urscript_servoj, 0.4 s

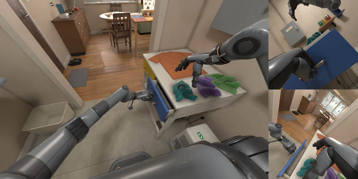R joints -13 69 49 129 -100 96 -160, 384 -340 1015, 0 1 -100, 100 0 0, 96, tips 17 -13 122, 29 106 123, 6 107 125, -18 107 121. L joints 47 6 -54 58 127 -40 -91, 500 -253 700, -3 -69 -72, 3 72 -69, 0, tips 17 -37 123, 24 -53 125, 6 -53 124, -13 -54 121. Torso joints 541. Base. Head -14 49. Camera 127 -21 1293, 64 -16 -75, -25 -97 0
servoj([-0.2184, 1.2010, 0.8467, 2.2489, -1.7395, 1.6682, -2.7978]) # right
rq_move(0) # right
set_thumb([0.017, -0.013, 0.122]) # right
set_index([0.029, 0.106, 0.123]) # right
set_middle([0.006, 0.107, 0.125]) # right
set_ring([-0.018, 0.107, 0.121]) # right
servoj([0.8242, 0.1022, -0.9502, 1.0138, 2.2105, -0.7023, -1.5824]) # left
rq_move(255) # left
set_thumb([0.017, -0.037, 0.123]) # left
set_index([0.024, -0.053, 0.125]) # left
set_middle([0.006, -0.053, 0.124]) # left
set_ring([-0.013, -0.054, 0.121]) # left
set_torso([0.541])
set_base([0.000, 0.000, 0.0000])
set_head([-0.2478, 0.8500])

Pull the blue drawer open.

servoj([-0.2167, 1.2044, 0.8450, 2.2524, -1.7396, 1.6686, -2.7923]) # right
servoj([0.7634, 0.2678, -0.9480, 1.1799, 2.2323, -0.7264, -1.5599]) # left
set_thumb([0.022, -0.067, 0.109]) # left
set_index([0.022, -0.030, 0.114]) # left
set_middle([0.006, -0.046, 0.121]) # left
set_ring([-0.013, -0.049, 0.118]) # left
set_base([0.000, 0.000, -0.0005])
